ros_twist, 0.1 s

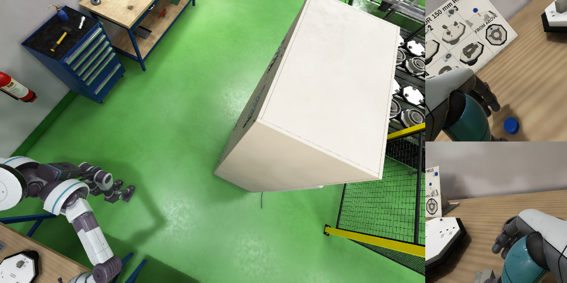R 654 -385 94, 2 69 -73, 100 -2 1, 48, tips 22 24 153, 30 92 155, 5 92 154. L 694 350 53, 3 -1 -100, -96 29 -3, 50, tips 22 -22 153, 30 -93 154, 6 -93 154. Base. Camera -265 916 1769, -33 -3 -95, -39 92 11

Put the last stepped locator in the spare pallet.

right_twist: {linear: {x: -0.005, y: 0.051, z: -0.082}, angular: {x: 0.00, y: 0.00, z: 0.00}}
right_gripper: {position: 0.046}
right_thumb: {thumb_x: -0.001, thumb_y: 0.009, thumb_z: 0.000}
right_index: {index_x: -0.006, index_y: -0.017, index_z: 0.000}
right_middle: {middle_x: 0.000, middle_y: -0.010, middle_z: -0.001}
left_twist: {linear: {x: 0.000, y: 0.000, z: 0.000}, angular: {x: 0.00, y: 0.00, z: 0.00}}
left_gripper: {position: 0.050}
left_thumb: {thumb_x: 0.000, thumb_y: 0.000, thumb_z: 0.000}
left_index: {index_x: 0.000, index_y: 0.000, index_z: 0.000}
left_middle: {middle_x: 0.000, middle_y: 0.000, middle_z: 0.000}
cmd_vel: {linear: {x: 0.000, y: 0.000}, angular: {z: 0.00}}
